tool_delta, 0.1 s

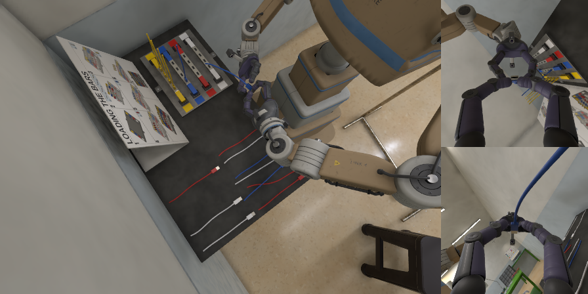R 85 650 361, -10 -49 -86, -47 79 -39, 24, tips 0 -20 146, 0 21 147. L 96 648 346, -25 35 90, -45 78 -43, 7, tips 0 12 131, 0 -12 131. Base. Camera 860, 0 97 25, 100 0 0

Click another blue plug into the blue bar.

R500500500500500500492t500505500i500495500 L500500500500500500493t500494496i500509495 B500500500
